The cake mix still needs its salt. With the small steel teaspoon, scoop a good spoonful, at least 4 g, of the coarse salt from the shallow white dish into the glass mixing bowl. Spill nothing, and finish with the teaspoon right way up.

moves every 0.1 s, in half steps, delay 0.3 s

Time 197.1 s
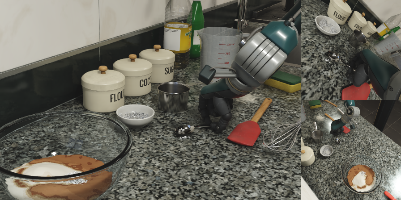C522 R536600449500600501457499590000t517537606i519553608m507544566r490541559l479540554e608518470

R502498499
hold
R502500499500500500500
hold
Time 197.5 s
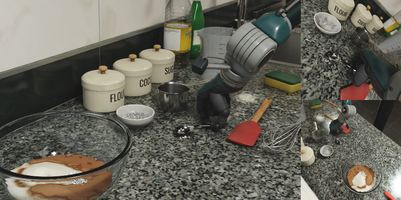C522 R536600448505599490458511590000t517537606i519553607m507544566r490541559l479540554e610517471

hold
Rt501502499i501498499m500500501
Rt500501500i500499500m500500501
Rt500499500i500501500m500500499
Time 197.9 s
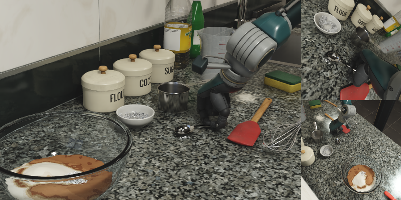C522 R536600448505599490458511590000t517537606i519553607m507544566r490541559l479540554e610517472

Rt500499500m500500499
Rt500498500i500502500
Rt500497500i499503500
Rt500495500i499505500
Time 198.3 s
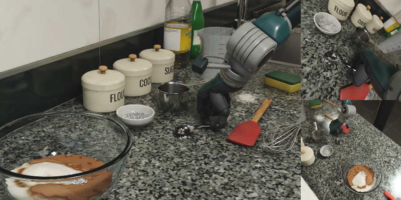C522 R536600449505599490458511590000t517536606i519554607m507544566r490541559l479540554e610517472

Ri499505500m500500502r500500501l500500501
Rt500499500i499505500
Rt500501500
hold
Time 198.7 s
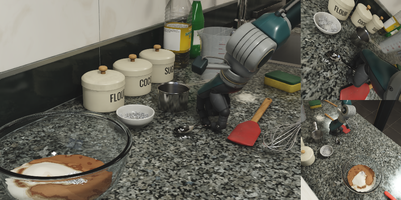C522 R536600449505599490458511590003t517532606i518558607m507544565r490541559l479540554e610517472

Rt500501500i500501500
hold
hold
R504498499503500501500
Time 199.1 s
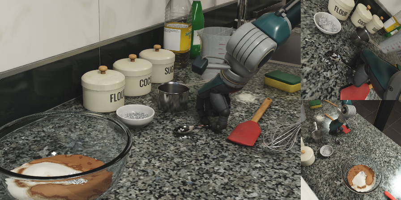C522 R536600449505599490458511590005t517532606i518562607m507544567r490541560l478540554e610517472

R503498497512500504500i500499500
R503498497523500511500m500500503r500500502l500500502
R502498495528500513500m500500505r500499504
R502498495526500514500m499500505r500499504
R500498496516498509500i500501501r500500502l500500502
Rm500500502r500500502
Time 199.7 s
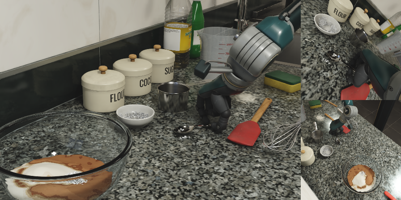C522 R536600449501600499457501591004t517533606i518561607m507544568r490541561l478540555e608518471

Rm500500502
Rl500500501
Rt500502501i500497500r500500501l501499502
R504500499500502500500t500505501i500495500
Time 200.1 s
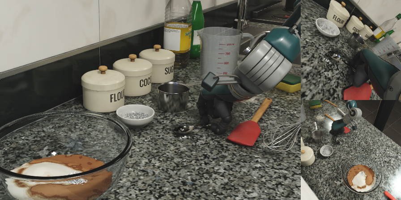C522 R535600449495599512457487590004t517533606i518562608m506543573r490540565l478540558e606519469

Rt500504500i500495500e495496498
Ri501495500
R501498497501500502500i501494500
Rt500501500i500497499
Rt501499499
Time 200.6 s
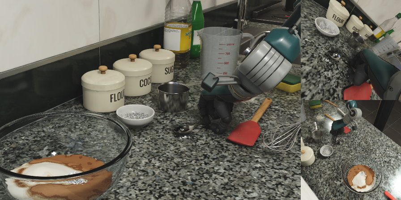C522 R536600449495599512458487590000t517536607i518558608m506543574r490540566l479539560e605519469

Rt501502498i501497497m500500498r500500498l500500498
Rt501504497i501496497m500500497r500500497
Rm500500497l501500497
Ri500496499m500500497r500500497
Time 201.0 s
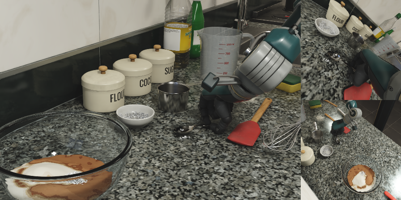C522 R535600449494599512458487590000t517536607i519555608m506543574r490540566l479539560e605518469

Rt500502499i500497499m500500497r500500497l501500498
Rm500500497r500500497l500500498
Rm500500497l500500498
Rt500503500r500501498l500501498
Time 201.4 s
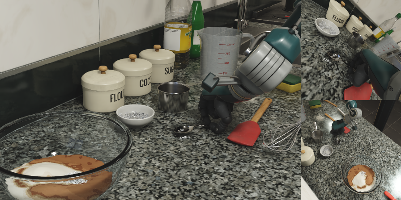C522 R535600449494599512458487590000t518537605i519554607m506543571r490540563l479539557e605518469

hold
R502496499
R502492499
R502486499
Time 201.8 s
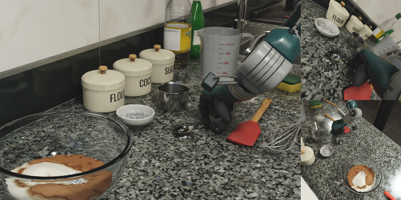C522 R535600449494599512458487590000t518537605i519554607m506544567r490540560l479540554e605518469

R504478499499500503500
R503472497496502506500
R504468499495502508500
R502464499493504511500t501504498i501496499m500501500r499501499
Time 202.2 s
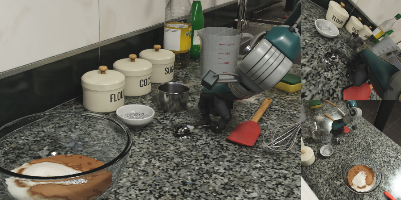C522 R535599449494599512458487590000t517537606i519554608m506543567r490541560l479541554e606518469

R502464499492504512500t501505497m500501499
R504472499493502509500i501496499m500501498r500501498l500501499
R504480499496500508500t501506497i501495498m500500497r500501498l500501498
R501490497m500500498
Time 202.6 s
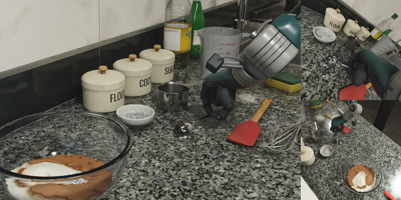C522 R535592449489599508460488591000t517537606i519553607m506544567r490541559l479541554e610517472

R501496497t501506496m500500498r500501498
hold
hold
hold
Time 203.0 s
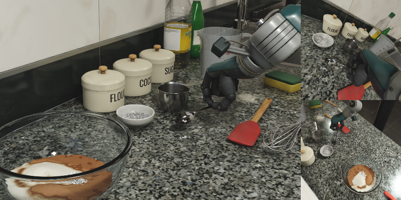C522 R535588449483598505462489592000t518537607i520553608m506544564r490542557l478542552e614516473

hold
hold
hold
R502504499493500503500
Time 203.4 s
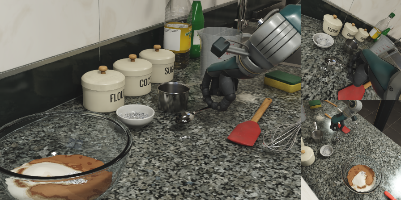C522 R535588449483598505462489592000t518537607i520553608m506544563r490542556l478542551e614516473

R503512501482500504500
R503520503475498507500
R503524503469496509500
R505526502469496509500
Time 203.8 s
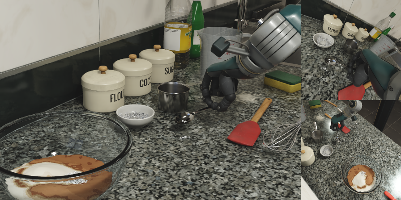C522 R535588448483598503462491592000t518537607i520553608m506544563r490542556l478542551e614516473

R505524502471496509500
R503520501481498507500
R502514499491498503500
R502512499496500501500
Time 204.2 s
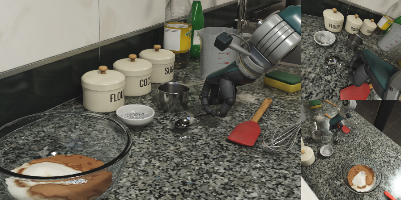C522 R535594449477596482460508591000t518537607i520553608m506544563r490542556l478542551e622515476

R504510499
R504508499
R502506499
hold
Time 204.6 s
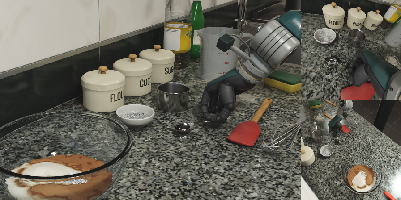C522 R535598449475593472458515590000t518537607i520553608m506544563r490542556l478542551e624515477

hold
R503498497
hold
hold
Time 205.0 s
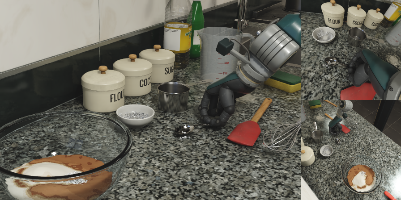C522 R535599449474593473458515590000t518537607i520553608m506544563r490542556l478542551e623515476

Rt501504498i500498499
Rt500501500i500499500
Rt500499500i500501500
Rt500498500i500502500
Rt500497500i500503500
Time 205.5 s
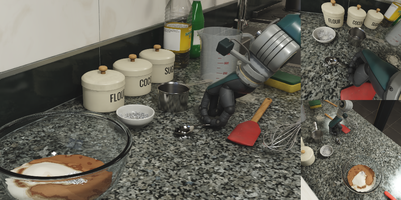C522 R535599449474593473458515590000t518537607i520553608m506544563r490542556l478542551e623515476

Rt500497500i500504500m500500501r500500501
Rt500495500i499508500m500499505r500498503l500498504
Rt500498500m500498507r500498506l500499503
Ri498504500m500499507r500499504l501498504
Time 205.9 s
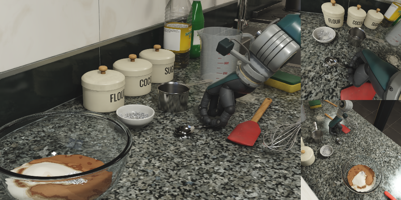C522 R535599449474593473458515590000t518534607i520555608m506544563r490542556l478542551e623515476

Rm500500506l501498503
Rr500500502l501498503
Rm500501503l500500502
Rr500500502
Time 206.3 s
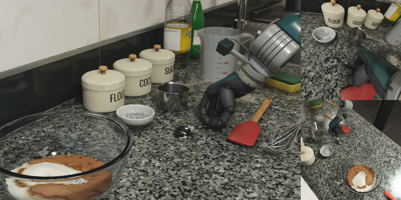C522 R535599449474593473458515590005t518532607i518562608m506543570r490541561l479539555e623515476

Rr500500502l500500501
R502498499504500499500r500500502l500500502
R501498497509498497500r500500502
R500498496515498494500
R500498496522500492500
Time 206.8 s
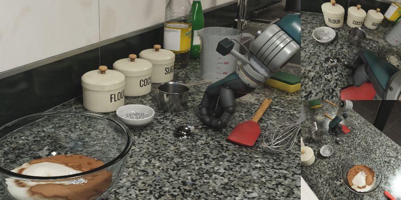C522 R535599449474593473458515590006t518532607i518562608m507544574r490540564l479539558e623515476

R501498497528500490500
R500498496530500489500
R500498496532500488500
R500500496532498488500
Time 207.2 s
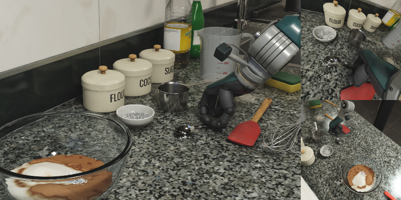C522 R535599449479596483458507591006t518532607i518562608m507544574r490540566l479539560e619516475

R502500495528498490500e457502482
R501498497521500492500
R499498498513500495500
R504500499
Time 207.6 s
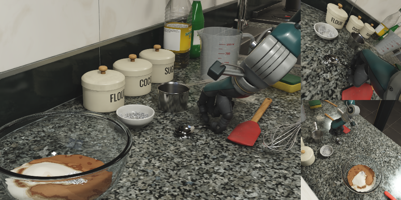C522 R535599449488599506458490590006t518532607i518562608m507544574r490540566l479539560e610518471

hold
hold
hold
hold
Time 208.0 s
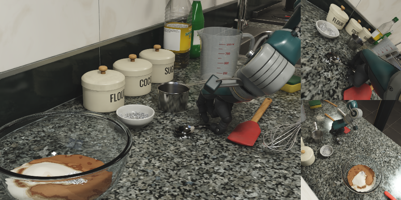C522 R535599449492598516457482588006t518532607i518562608m507544574r490540566l479539560e605518469

hold
R502502499
hold
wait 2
R503498497497498499500t500505500i501495500
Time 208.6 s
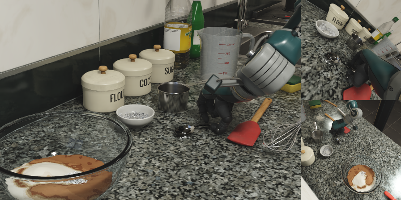C522 R535600449492598516457482588006t518532607i518562608m507544574r490540566l479539560e605518469

R504500494492494496500
Ri501494500
Ri500494500
Ri500495500
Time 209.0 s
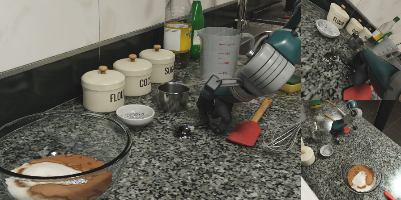C522 R535600449493599514455484588002t518534607i518560608m507544574r490540566l479539560e605518469

Rt500497499i500499499
Rt500500498i500498498m500500499r500500499l500501499
Rt501504497i501496497m500500497r500500497l501500497
Ri501496497l501501497
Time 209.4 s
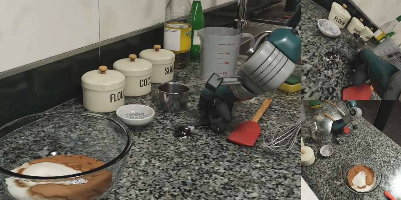C522 R535600449493599512454486588000t517536607i519554609m507544574r490540566l479539560e606518470

Ri501496498m500500497r500500497
Rt500503499m500500497r500500497l500500498
Ri500497499m500500497l500500498
Rm500500497r500501498l500500498
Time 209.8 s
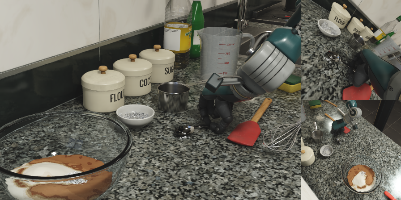C522 R535600449493599512454486588000t518536605i519553607m507544571r490540563l479539557e606518470

hold
R502500499497500499500
R502500499492500495500
R500500500486500492500
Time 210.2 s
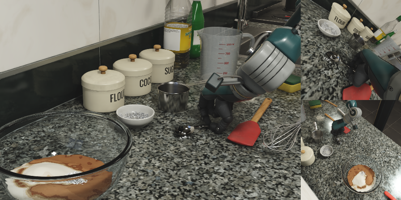C522 R535600449493599512454486588000t518536606i519553607m507544568r491541560l479540555e606518470

R501500502481500490500
R501498502481500490500
R501498502481500490500
R501498502482500492500
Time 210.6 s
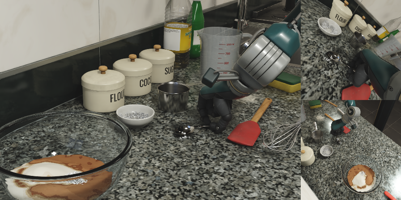C522 R535600449498600505454495588000t517536606i519553607m507544567r491541560l479540554e607518470

R502498499490500495500
hold
R501498497
hold
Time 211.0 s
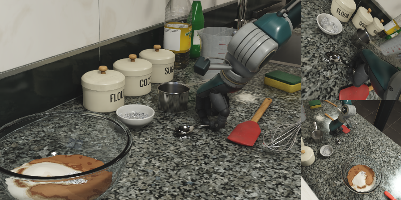C522 R535600449505599491454510588000t518536606i519553607m507544567r491541560l479540554e610517472

hold
Rt500502499i500498499
Rt500501500i500499500
Rt500499500i500501500
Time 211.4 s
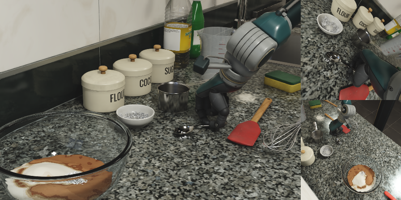C522 R535600449505599491454511588000t518536606i519553607m507544567r491541560l479540554e610517472

Rt500498500i500502500
Rt500497500i500503500
Rt500497500i499503500
Rt500497500i499506500m500500502r500500502l500500502
Rt500499500m500500505r499500503l500500503
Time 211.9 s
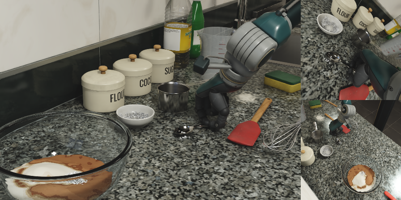C522 R535600449505599491454511588000t518535606i519554607m507544567r491541560l479540554e610517472

Rm500500505r499500503
Rm500499504l500500502
Rm499500502r500500502l500500502
Rm499500502
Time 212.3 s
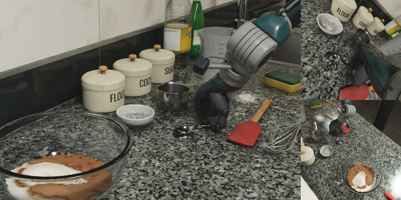C522 R535600449505599491454511588005t517532606i518560607m507544571r490541562l479540557e610517472

Rr500500502
Rm500500501r500499501
R504498499503500501500r500499501
R504498499511500507500r500499501
R503498497519500510500
R502498495524500512500
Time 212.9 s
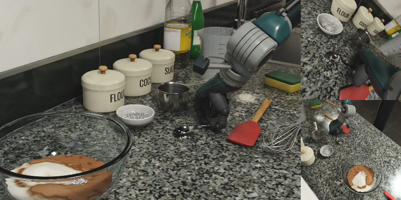C522 R535600449505599491454510588005t517532606i518561608m506543574r490541565l478540559e610517472

R502500495524500512500
R502500495522498513500
R501498497519500510500
R504498499510500505500
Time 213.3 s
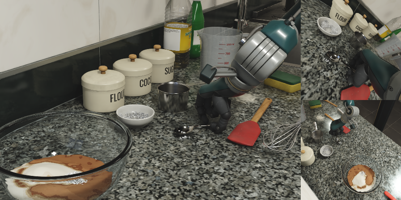C522 R535600449497600505454494588005t517532606i518561608m506543574r490540566l478540559e608517471

R504500499
hold
hold
R501500497503502501500t500504500i500496500
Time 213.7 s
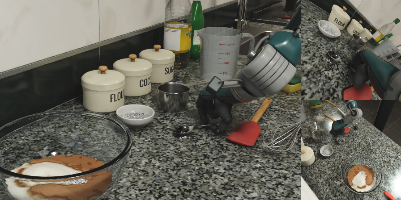C522 R535600449492598516454482587005t517532606i518561608m506543574r490540566l478540559e605519469

R502502495503502503500i500495500
R503500497503500503500t500504500
Rt500503500i500495500
R502500499i501495500
Rt500502500i501495500
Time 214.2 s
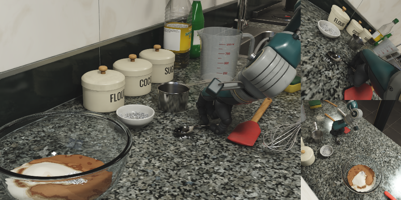C522 R535600449491598517455480587001t517534606i518558608m506543574r490540566l478540559e604519469

Rt500499499i500499498
Rt501501498i501497497m500500498r500501498l501500499
Rt501503497i501496496m500500497r500500497l501500497
Ri501496498m500500497
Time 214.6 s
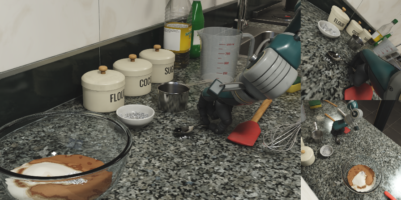C522 R535600449490598518455479587000t517537606i519555609m506543574r490540566l478540559e604519469

Rt500504499i500496499m500500497r500500497
Rt500502500i500498500m500500497r500500497l500500498
Rm500500497l500500498
Rm500500497r500501497l500501498
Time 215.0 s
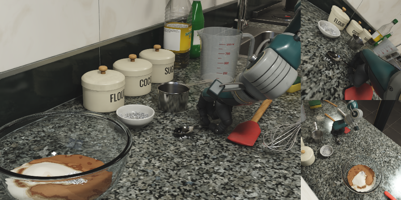C522 R535600449490598518455480587000t518536605i519554607m506543571r490540563l479540557e604519469

Rt500503499i500497499
R502496499
R502492499
R502486499
